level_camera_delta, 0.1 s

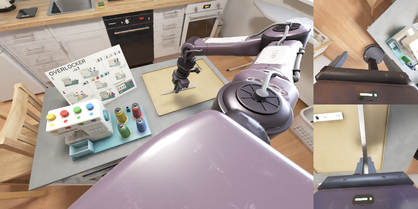R 122 607 492, -12 99 -4, 36 1 -93, 11. L -562 321 -42, 3 100 -3, 48 1 88, 110. Base. Head -44 57. Camera 718, 0 84 54, 100 0 0

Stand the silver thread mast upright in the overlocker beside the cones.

R467467491493500517489 L500500501500500500500 B500500500 E500500
